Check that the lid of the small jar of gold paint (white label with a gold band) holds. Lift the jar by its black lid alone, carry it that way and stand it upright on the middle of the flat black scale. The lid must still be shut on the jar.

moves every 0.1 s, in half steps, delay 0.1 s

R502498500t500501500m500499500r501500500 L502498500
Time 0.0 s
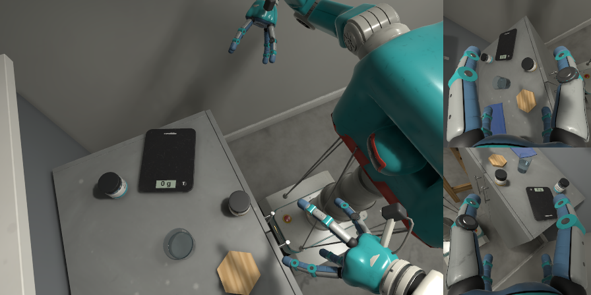C564 R515628379469563429430536562126t500428623i572500623m500572623r428500623e572647445 L538619263445561557574502568126t500573623i573500623m500427623r427500623e591642193

Rt500502500m500496501r504500501
Rr517500505
Rt500503501m500496501r517500505
Rt500504501m500496501r517500504
Rt500504500m500496500r517500502
Rt500503500m500496500r517500501
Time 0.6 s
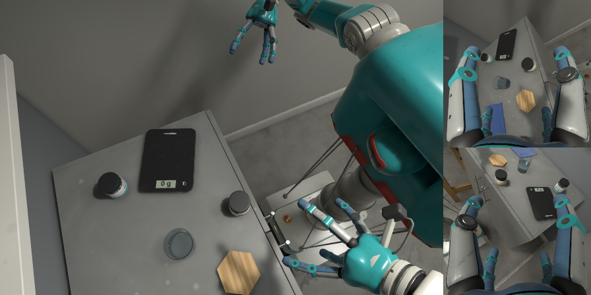C564 R515628379469563429430536562120t500433624i572500623m500566625r448500628e572647445 L538619263445561557573502568126t500573623i573500623m500427623r427500623e591642193

Rt500504500m500496500r517500500
Rt500506500m500496500r517500499
Rt500506500m500495500r517500498
Rt500506500m500495500r517500497
Rt500507500m500495500r516500496
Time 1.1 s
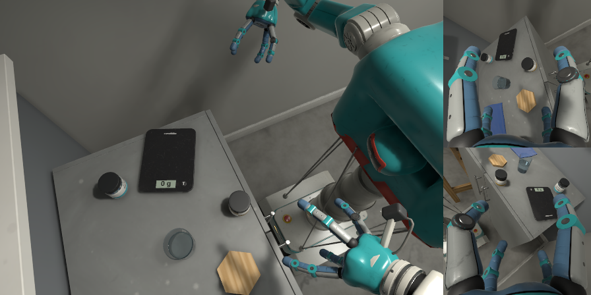C564 R515628379469563429430536562106t500440624i572500623m500560625r472500627e572647445 L538619263445561557573502568126t500573623i573500623m500427623r427500623e591642193

Rt500508499m500495499r516500495
Rm500495499r515500494
Rt500504499m500496499r515500493
Rm500496499r514500492
R500496502r514500492
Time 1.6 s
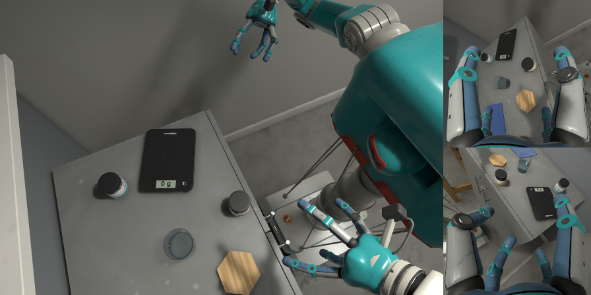C564 R515628379469563429430536562090t500449623i572500623m500552623r496500618e572647445 L538619263445561557573502568126t500573623i573500623m500427623r427500623e591642193

Rr513500491
R502496500r512500490
Rr512500489
Rr511500489
R500498498500498500500r510500489
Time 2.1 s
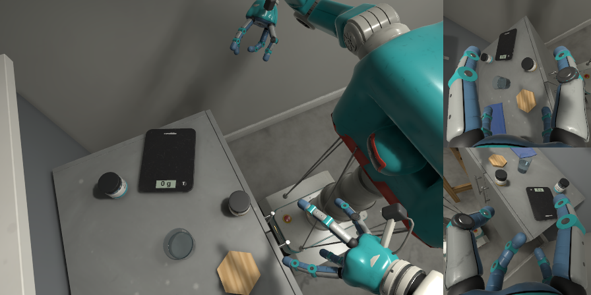C564 R515628379469563429430536562089t500449623i572500623m500551623r513500604e572647445 L538619263445561557573502568126t500573623i573500623m500427623r427500623e591642193

R498502484500492502500r506500491
R498508468501484506500r504500492
R496514450503476508500r502500494
R494518434503470510500r501500494
R495524420503466512500r501500495
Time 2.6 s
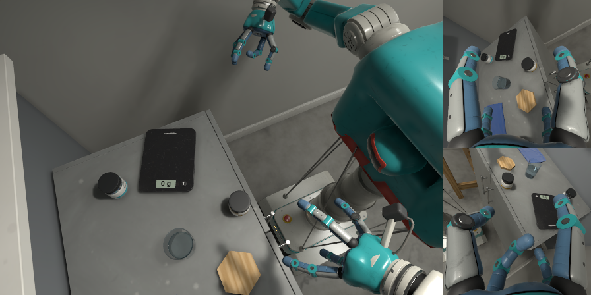C564 R514631369478563425419531550089t500449623i572500623m500551623r518500594e565647444 L538619263445561557573502568126t500573623i573500623m500427623r427500623e591642193

R495530410503466512500r500500495
R495532404501470512500r500500495e434502469
R494536400502472514500r500500495e431508462
R495540402502476514500r500500495e434510455
R495542402502480514500r500500495e438514449
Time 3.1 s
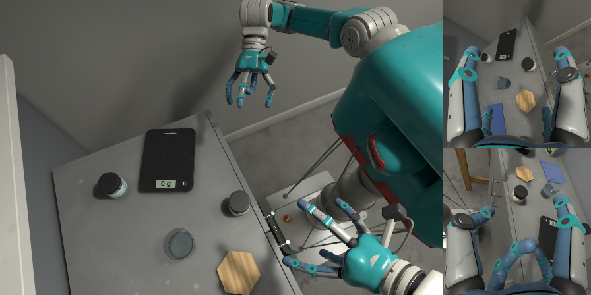C564 R512641342492564423405519525089t500449623i572500623m500551623r518500586e547647435 L538619263445561557573502568126t500573623i573500623m500427623r427500623e590642193

R495542404502486514500r499500495e443522442
R495544404502490514500r499500495e448530434
R495548406502494514500r499500496
R495548408502498514500
R496544418501502512500
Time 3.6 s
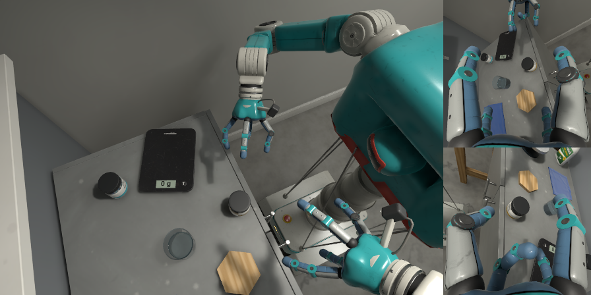C564 R510655316491565424402506516089t500449623i572500623m500551623r517500579e533655417 L538619263445561557573502568126t500573623i573500623m500427623r427500623e591642193

R498538430503504510500
R500528448503506506500
R500518466500504504500
R500510484
hold
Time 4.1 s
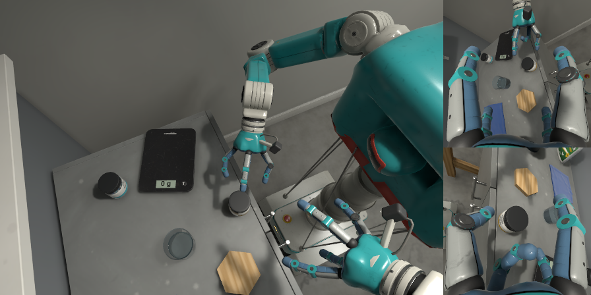C564 R509662303486565426402500519089t500449623i572500623m500551623r517500579e530660406 L538619263445561557573502568126t500573623i573500623m500427623r427500623e591642193

hold
R500500498
R494514487500502500500
R491530473
R487540461
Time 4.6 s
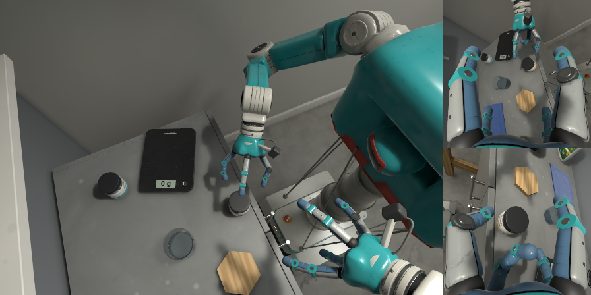C564 R508666300485565426402500520089t500449623i572500623m500551623r517500579e531662403 L538619263445561557573502568126t500573623i573500623m500427623r427500623e591642193

R487542457
R492534463
R495522474
R499510488
hold
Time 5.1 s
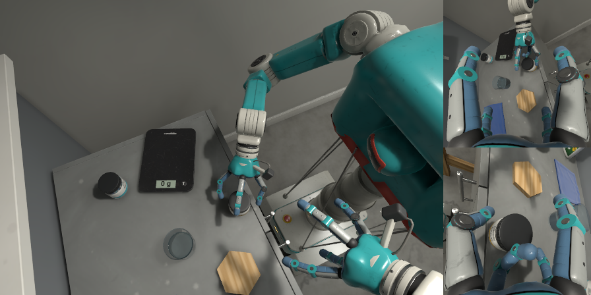C564 R506675292485565426402500520089t500449623i572500623m500551623r517500579e531666396 L538619263445561557573502568126t500573623i573500623m500427623r427500623e591642193

hold
hold
Rt500518500m500486500
hold
Rm500487500
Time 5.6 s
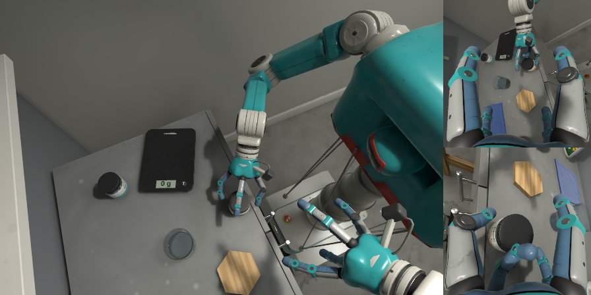C564 R506675292485565426402500520068t500461623i572500623m500543623r517500579e531666396 L538619263445561557573502568126t500573623i573500623m500427623r427500623e591642193

Rm500488500
Rt500503500m500491500
Rm500489500
Rt500504500m500488499
Rt500506499
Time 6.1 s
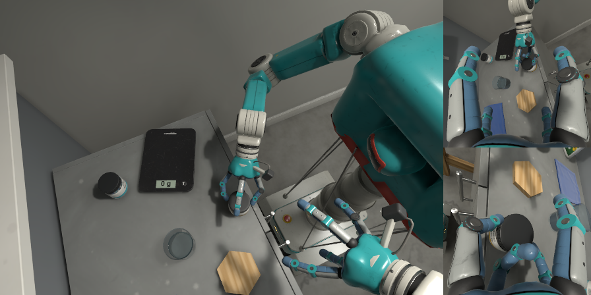C564 R506675292485565426402500520056t500464624i572500623m500534624r517500579e531666396 L538619263445561557573502568126t500573623i573500623m500427623r427500623e591642193

Rt500508498
Rt500511497
Rt500513496
hold
hold
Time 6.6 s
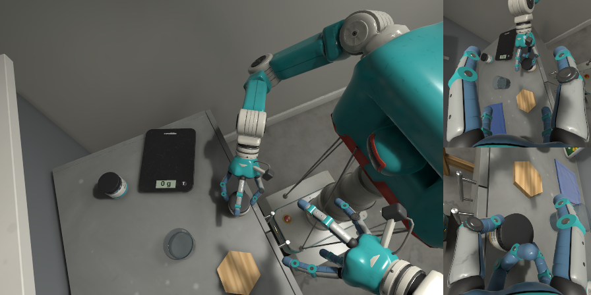C564 R506675292485565426402500520055t500467623i572500623m500535625r517500579e531666396 L538619263445561557573502568126t500573623i573500623m500427623r427500623e591642193

R500490500
R500480500
R502468500
R502460500
R502460500
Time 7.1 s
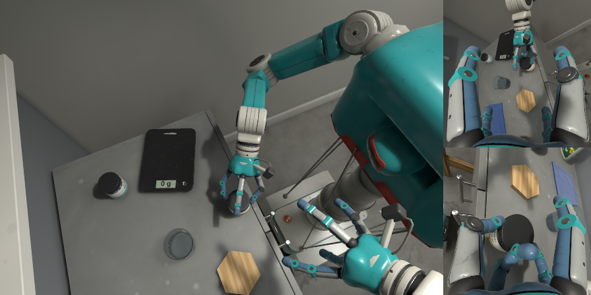C564 R506669292485565426402500520055t500468623i572500623m500536625r517500579e529664395 L538619263445561557573502568126t500573623i573500623m500427623r427500623e591642193

R502466500
R502478502
hold
hold
hold
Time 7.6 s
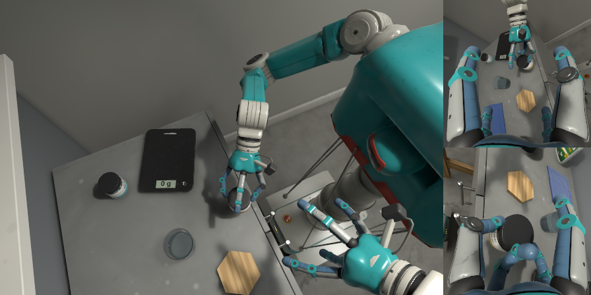C564 R506664292485565426402500520055t500468623i572500623m500536625r517500579e527662394 L538619263445561557573502568126t500573623i573500623m500427623r427500623e591642193

hold
R487488512500506502500
R471478524500512502500
R452474538500514500500
R437476548500516500500
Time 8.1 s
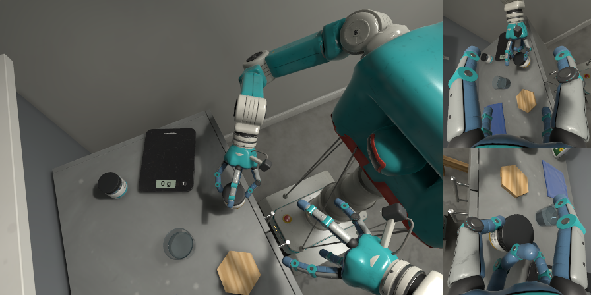C564 R499661296479565427404500527055t500468623i572500623m500536625r517500579e526660397 L538619263445561557573502568126t500573623i573500623m500427623r427500623e591642193

R426478555500518500500
R422480559500518500500
R419486562500518500500
R417492564500518500500
R417496564500518502500
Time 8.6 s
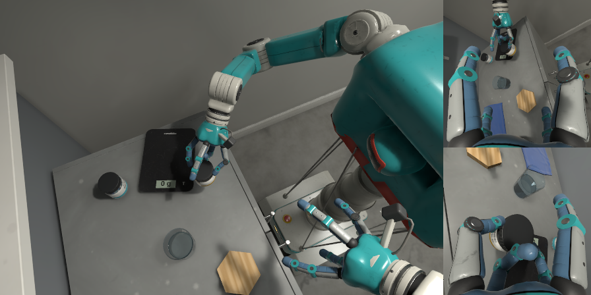C564 R477658313468566432410500543055t500468623i572500623m500536625r517500579e526655406 L538619263445561557573502568126t500573623i573500623m500427623r427500623e591642193

R417502562500518502500
R419510562500522500500
R422516559500524500500
R437522548500524502500
R456526535500522502500
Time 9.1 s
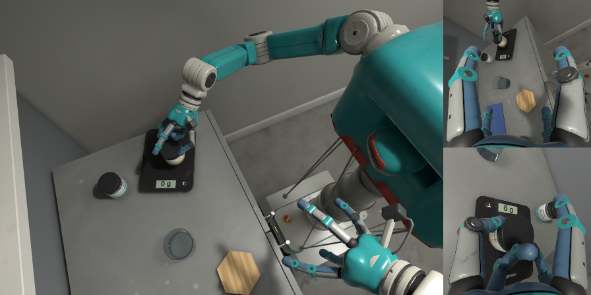C564 R455662329454565440420500560055t500468623i572500623m500536625r517500579e527653410 L538619263445561557573502568126t500573623i573500623m500427623r427500623e591642193

R472528521500516500500
R485524512500510500500
R493520507
R498514504
R500510502
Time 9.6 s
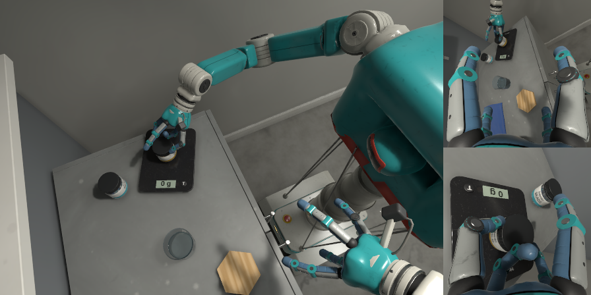C564 R451669333449565444425500566055t500468623i572500623m500536625r517500579e528655410 L538619263445561557573502568126t500573623i573500623m500427623r427500623e591642193

R502506502
R502502500
hold
hold
hold
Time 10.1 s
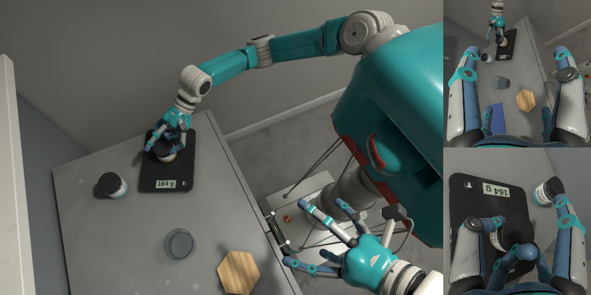C564 R451670333449565444425499567055t500468623i572500623m500536625r517500579e529656410 L538619263445561557573502568126t500573623i573500623m500427623r427500623e591642193

Rt500480500m500516500
Rt500475500
Rt500475500m500516500
Rt500479498m500517499
Rt500489499m500515498
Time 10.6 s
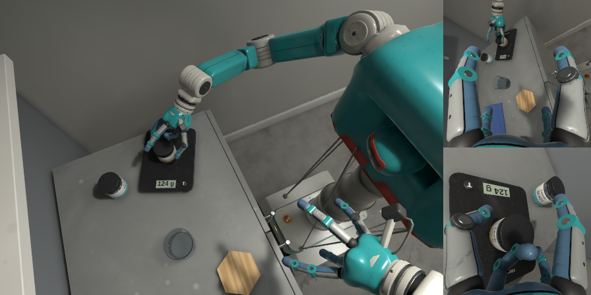C564 R451670333449565444425499566097t500442623i572500623m500553625r517500579e529656410 L538619263445561557573502568126t500573623i573500623m500427623r427500623e591642193

Rt500493500m500511498
Rt500499501m500505498
hold
hold
R514478514
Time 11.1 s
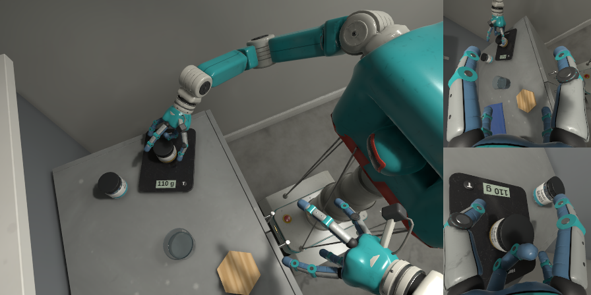C564 R451670333449565444425499566113t500436623i572500623m500563623r517500579e529656410 L538619263445561557573502568126t500573623i573500623m500427623r427500623e591642193

R525458527
R535440538 L502496502
R539428542
R537424542e510460547
R532428536
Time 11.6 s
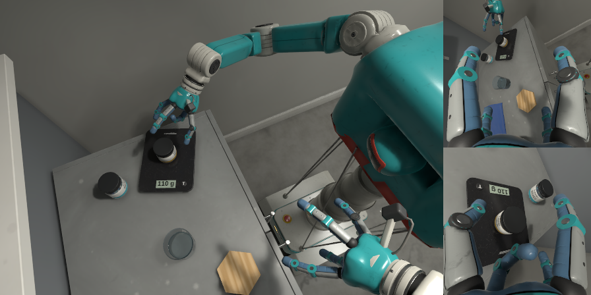C564 R459654342449565444425499567113t500436623i572500623m500563623r517500579e532649420 L537619263445561557573502568126t500573623i573500623m500427623r427500623e591642193

R528440529
R520458520
R509476511
hold
hold
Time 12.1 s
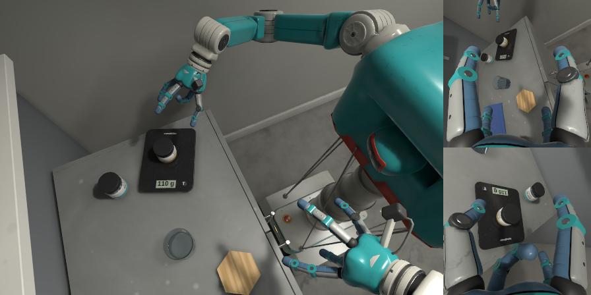C564 R463645347449565444425499567113t500436623i572500623m500563623r517500579e532644425 L538619263445561557573502568126t500573623i573500623m500427623r427500623e591642193

hold
hold
hold
hold
hold
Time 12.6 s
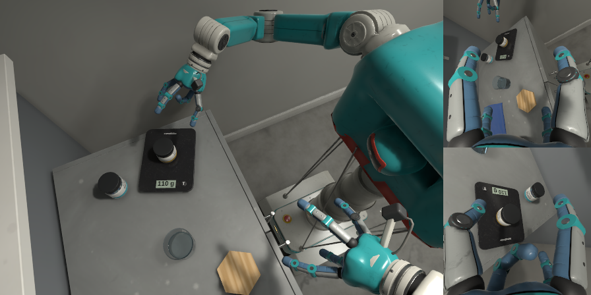C564 R463645347449565444425499567113t500436623i572500623m500563623r517500579e532644425 L538619263445561557573502568126t500573623i573500623m500427623r427500623e591642193

hold
hold
hold
hold
hold
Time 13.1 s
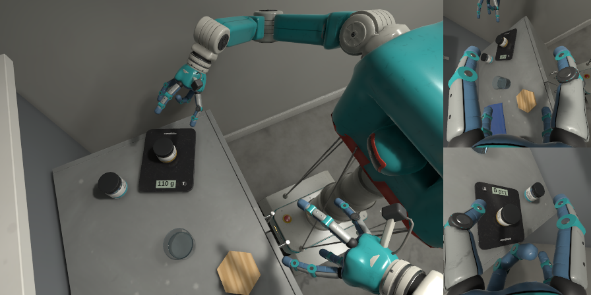C564 R463645347449565444425499567113t500436623i572500623m500563623r517500579e532644425 L538619263445561557573502568126t500573623i573500623m500427623r427500623e591642193

done
